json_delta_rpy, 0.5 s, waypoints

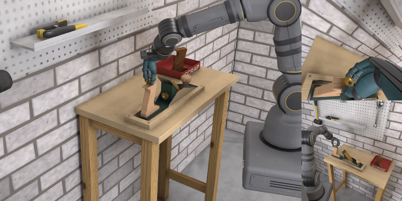R 500 -32 142, 0 2 -100, 56 -83 -2, 17, tips 13 25 104, 20 55 106, 5 55 105. Base. Camera 247 1173 669, 18 -88 -44, -98 -22 3

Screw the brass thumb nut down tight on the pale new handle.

{"arm": {"position": {"x": 1.8, "y": 0.9, "z": -0.1}, "rotation": {"roll": -1.0, "pitch": -0.1, "yaw": -69.3}, "grip": 0.03, "thumb": {"thumb_x": 2.4, "thumb_y": 11.7, "thumb_z": -3.2}, "index": {"index_x": -1.4, "index_y": -7.4, "index_z": -2.0}, "middle": {"middle_x": -0.2, "middle_y": -6.7, "middle_z": -2.7}}}
